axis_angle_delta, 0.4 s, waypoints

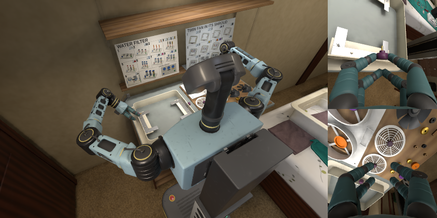R 456 -443 180, -9 16 -98, -87 -50 0, 33, tips 19 -24 131, 19 24 131, -19 24 131, -19 -24 131. L 484 167 123, -42 -56 -71, -87 3 50, 18, tips 18 16 130, 19 -18 131, -19 -5 127, -19 5 127. Base. Camera -173 266 828, 64 -28 -72, -46 -89 -6

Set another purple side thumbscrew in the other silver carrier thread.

right position: 0.0 0.0 0.0; gripper: 3.3; thumb: 0.0 -0.1 0.0; index: 0.0 0.0 0.0; middle: 0.0 0.0 0.0; ring: 0.0 0.1 0.0
left position: 0.0 0.0 0.0; rotation: 0.98 -0.20 -0.08 0.1; gripper: 0.3; thumb: 0.0 -2.0 -1.0; index: 0.0 3.2 -1.7; middle: 0.0 1.8 -1.0; ring: 0.0 -1.8 -1.1
base: 0.8 5.5 -1.5
